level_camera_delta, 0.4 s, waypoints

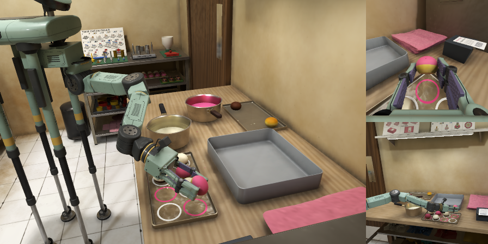R 13 472 586, 80 34 -50, -53 0 -85, 47. Base. Camera 556, -2 43 90, 100 5 0

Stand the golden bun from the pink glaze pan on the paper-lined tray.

R508537493500505501499
